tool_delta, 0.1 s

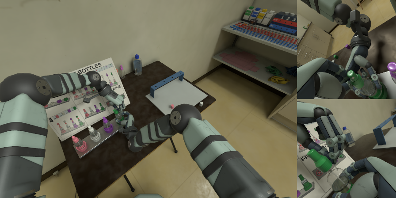R -160 606 413, -84 25 47, 49 0 87, 25, tips 10 16 105, 20 53 104, 6 55 104, -8 36 48. L -155 549 415, 0 100 3, -95 0 30, 0, tips 14 -42 100, 19 -45 104, 5 -44 103, -8 -36 47. Base. Head 0 48. Camera 660, 0 75 67, 100 0 0

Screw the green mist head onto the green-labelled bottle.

R500503498500500500485t505530491i499490497m499490496r500500500 L503501503500502552500t500495498i500506498m500504498r500500500 B500500500
